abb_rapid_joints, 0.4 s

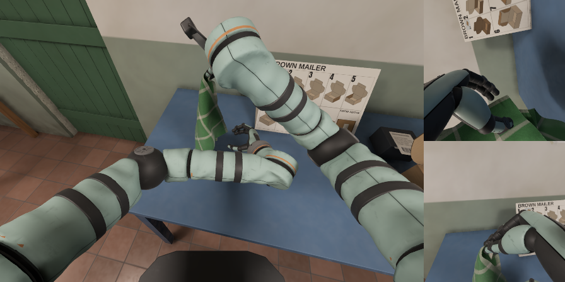R joints 70 19 -34 112 72 -143 168, 527 5 376, 45 54 -71, 77 -64 0, 0, tips 12 37 105, 17 43 106, 3 40 105. L joints 72 -2 -76 81 52 -146 99, 481 -70 173, 45 70 -55, -89 41 -20, 42, tips 13 -12 104, 18 -66 105, 4 -67 105. Torso joints 284. Base. Head 0 46. Camera 118 -1 607, 63 0 -77, 0 -100 0
T_ROB_R: MoveAbsJ [70.4,19.2,-33.8,111.7,72.2,-142.7,168.1], vmax, fine, tool0;
T_ROB_R: g_MoveTo 0.0;
T_ROB_R: Set_thumb [11.8,37.0,105.3];
T_ROB_R: Set_index [16.8,42.6,105.6];
T_ROB_R: Set_middle [3.3,39.9,105.2];
T_ROB_L: MoveAbsJ [71.9,-1.6,-75.6,80.8,52.0,-146.3,98.7], vmax, fine, tool0;
T_ROB_L: g_MoveTo 41.8;
T_ROB_L: Set_thumb [12.6,-12.2,104.4];
T_ROB_L: Set_index [17.7,-66.3,105.3];
T_ROB_L: Set_middle [3.6,-66.9,105.5];
Set_torso [283.5];
Set_base [0.0,0.0,0.0];
Set_head [0.0,45.7];

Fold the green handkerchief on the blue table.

T_ROB_R: Set_thumb [14.0,52.5,99.9];
T_ROB_R: Set_index [16.4,31.0,100.7];
T_ROB_R: Set_middle [3.8,35.9,103.2];
T_ROB_L: MoveAbsJ [73.8,-1.0,-77.5,76.4,46.6,-141.6,101.8], vmax, fine, tool0;
T_ROB_L: g_MoveTo 42.2;
T_ROB_L: Set_thumb [12.8,-11.6,104.4];
T_ROB_L: Set_index [17.7,-66.0,105.3];
T_ROB_L: Set_middle [3.6,-67.0,105.4];
Set_base [0.0,0.1,0.0];
Set_head [-0.1,45.9];
